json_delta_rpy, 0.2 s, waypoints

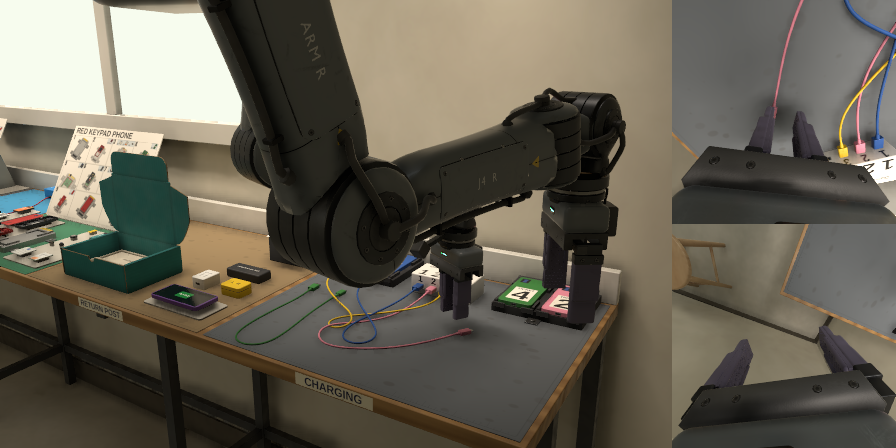R 385 75 214, 0 0 -100, 0 100 0, 94. L 300 409 48, 0 1 -100, -45 90 1, 28. Base. Camera 137 -655 526, -4 96 -29, 100 4 -3

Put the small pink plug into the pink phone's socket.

{"right": {"position": {"x": -0.2, "y": -0.1, "z": -0.1}}, "left": {"position": {"x": 9.1, "y": -14.0, "z": -7.0}, "rotation": {"roll": -0.5, "pitch": -0.1, "yaw": -2.0}}}
